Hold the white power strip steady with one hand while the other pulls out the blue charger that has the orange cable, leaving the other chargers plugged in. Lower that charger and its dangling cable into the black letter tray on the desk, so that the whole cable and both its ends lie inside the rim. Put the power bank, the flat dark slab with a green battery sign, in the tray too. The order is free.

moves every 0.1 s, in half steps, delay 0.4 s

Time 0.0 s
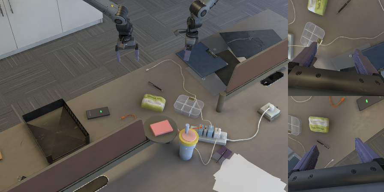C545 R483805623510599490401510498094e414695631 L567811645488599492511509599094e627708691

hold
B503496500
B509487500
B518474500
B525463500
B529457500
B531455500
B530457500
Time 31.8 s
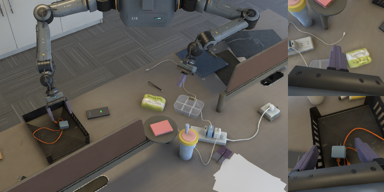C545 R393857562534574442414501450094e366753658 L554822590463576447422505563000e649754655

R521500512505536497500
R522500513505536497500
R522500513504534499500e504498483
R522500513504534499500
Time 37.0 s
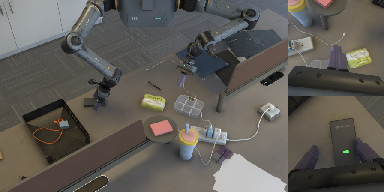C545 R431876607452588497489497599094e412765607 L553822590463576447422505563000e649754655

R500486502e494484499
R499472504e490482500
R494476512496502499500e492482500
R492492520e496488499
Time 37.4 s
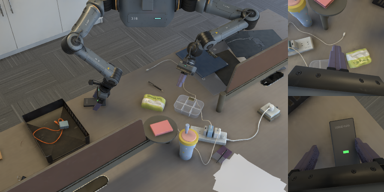C545 R431876607452588498489496599094e412765607 L553822590463576447422505563000e649754655

R495510522500502500500e500502500
R496522517e502512501
R496526507
R499524502
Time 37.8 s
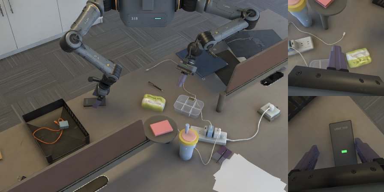C545 R430872609453588495490500599094e410762607 L554822590463576447422505563000e649754655

R500518500
R502512500
hold
R500502500
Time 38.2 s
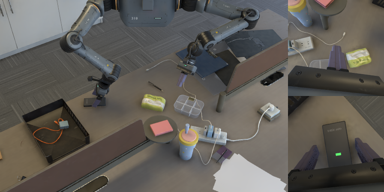C545 R429876612453588496491500600094e411764607 L554822590463576447422505563000e649754655

hold
hold
R500500500500500500460
R500500500500500500460
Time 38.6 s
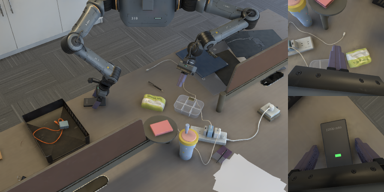C545 R429879612453588496491500600094e411766608 L554822590463576447422505563000e649754655

R500500500500500500460
hold
R500500500500500500460
R500500500500500500460
R500500498500500500490
R500500500500500500490
R500498500500500500490
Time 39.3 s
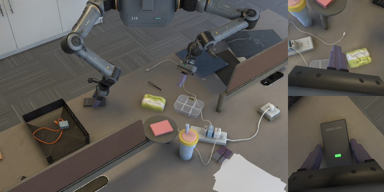C545 R429879612453588496491500600067e411766608 L554822590463576447422505563000e649754655

R500492500
R500482498
R500468498
R500454500
R500448500e496456491
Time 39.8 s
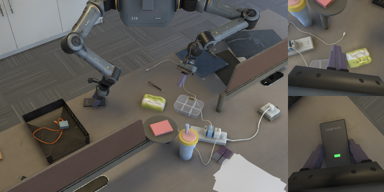C545 R429879612453588496491500600066e411766608 L554822590463576447422505563000e649754655

R500452500e505450487
R500464500500502500500e502460491
R498478500
R498490500
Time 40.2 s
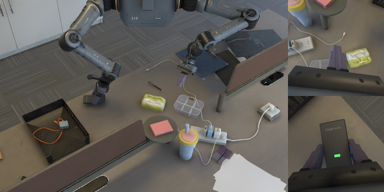C545 R429871612453588496491500600066e409761608 L554822590463576447422505563000e649754655

R500496500
hold
hold
R496492491500498500500
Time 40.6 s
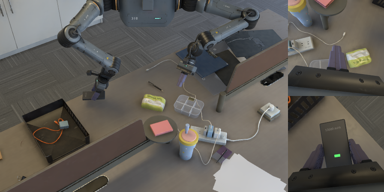C545 R429864612454588496492500600066e409753606 L554822590463576447422505563000e649754655

R491486479500494500500
R484476458500490500500
R478470439500488500500
R470472423500486500500
R463476412498482500500
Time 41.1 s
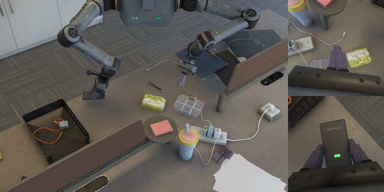C545 R429863612454588496491500600066e409752606 L554822590463576447422505563000e649754655

R461484404498480500500e482470510
R460492400500480502500
R462496398500480500500e485498508
R462498400498482500500e473522517
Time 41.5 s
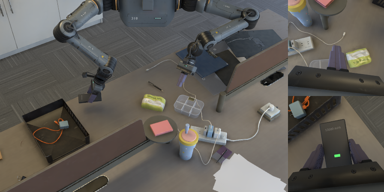C545 R425859601454589493483500599066e404746608 L554822590463576447422505563000e649754655

R461498402498482500500e479528515
R461500402500480500500e486528511
R460500398498480500500
R460500400498482500500
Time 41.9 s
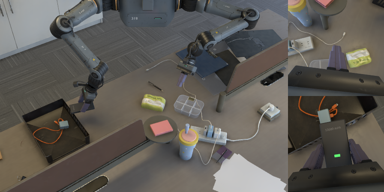C545 R416856577456588485467500594066e400743611 L554822590463576447422506563000e649754655

R466502405498482500500
R470508415498482500500e522524487
R475524436500486500500e525536486
R484540457500492500500
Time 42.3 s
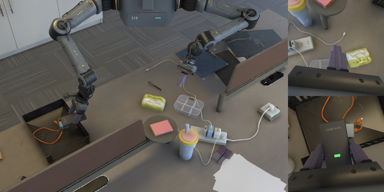C545 R407856555458588479454500589066e398748613 L554822590463576447422506563000e649753655

R494552475498496500500
R500562492
R500560502500498500500
R500550502
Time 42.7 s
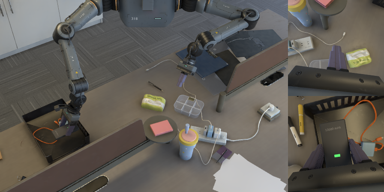C545 R399859536461588474443500582066e403753610 L554822590463576447422505563000e649754655

R502536500
R502524500
R500514500
R500508500500500500514
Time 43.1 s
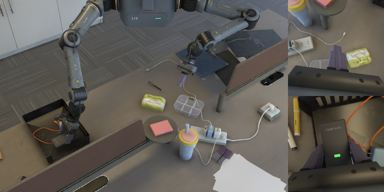C545 R398871533462588472441500581066e409763608 L554822590463576447422505563000e649754655

R500504500
hold
R500498500
hold
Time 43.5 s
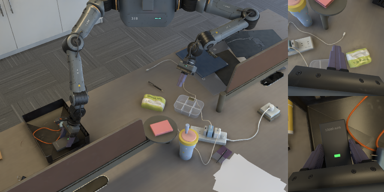C545 R398877533462588472441500581066e412767608 L554822590463576447422505563000e649754655

hold
hold
hold
R500494500
